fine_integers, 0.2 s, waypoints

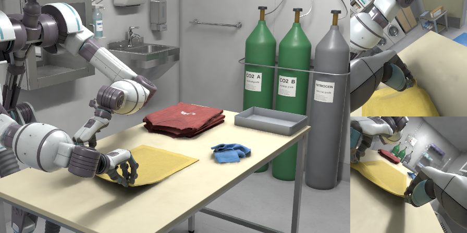R 838 -233 65, 0 48 -88, 0 88 48, 0, tips 21 48 154, 30 65 155, 6 63 154. L 600 -187 62, 0 0 -100, 1 100 0, 1, tips 22 -44 154, 30 -66 156, 6 -65 155. Base. Camera 1883 -1396 764, -56 77 -29, 81 59 0
83760,-23303,6453,34,30419,7719,0,2143,4805,15367,3004,6495,15543,628,6328,15408,60014,-18738,6195,222,31405,24,80,2157,-4409,15427,2970,-6578,15574,617,-6480,15497,0,0,0

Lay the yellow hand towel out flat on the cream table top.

83736,-24291,5459,54,30440,7838,44,2311,6760,14673,2902,5137,15037,651,5908,15190,59943,-19659,5195,223,31383,3,0,2295,-6539,14734,2891,-5060,14987,658,-5933,15236,-1,7,-1
